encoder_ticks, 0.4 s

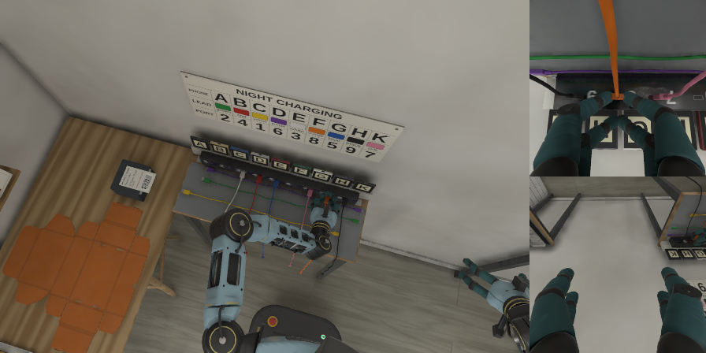R joints 26 76 22 132 -92 109 128, 390 -350 1229, 57 0 -82, 0 100 0, 112, tips 19 -66 131, 19 66 131, -19 66 131, -19 -66 131. L joints 85 20 -125 99 9 -69 29, 579 58 910, 88 -2 -48, 2 100 0, 10, tips 18 13 131, 19 -13 131, -19 -5 130, -19 5 130. Torso joints 742. Base. Camera 150 156 2227, 32 9 -94, 27 -96 0
2342,2910,2303,3554,1002,3289,3507,112,19,-66,131,19,66,131,-19,66,131,-19,-66,131,3019,2271,631,3178,2151,1258,2379,10,18,13,131,19,-13,131,-19,-5,130,-19,5,130,742,0,0,2048

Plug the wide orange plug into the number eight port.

2342,2910,2302,3554,1002,3288,3506,112,19,-66,131,19,66,131,-19,66,131,-19,-66,131,3019,2271,631,3173,2151,1262,2378,0,18,-10,118,22,22,109,-19,26,107,-19,-26,107,742,0,0,2048
